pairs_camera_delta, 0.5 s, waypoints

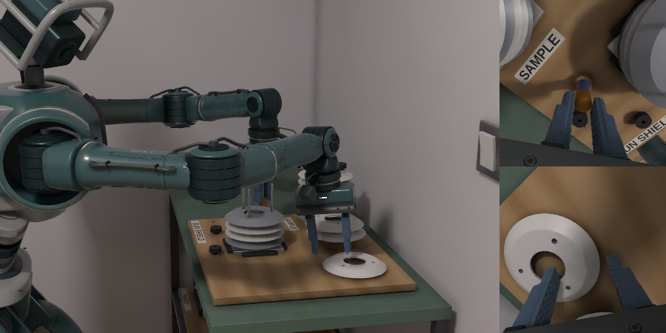R 159 156 1479, 13 97 22, -96 8 25, 52. L 30 64 1689, 0 97 25, -76 16 -63, 19. Base. Camera 582, 0 -97 -25

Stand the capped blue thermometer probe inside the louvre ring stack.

R: position x=+0 y=+0 z=+0 rotation rx=+0.1 ry=-0.1 rz=+0.2 grip=+1 | L: position x=+0 y=-9 z=-2 rotation rx=+0.2 ry=+0.0 rz=-0.1 grip=-19 | base forward=+0 left=-1 turn_left=+0.0
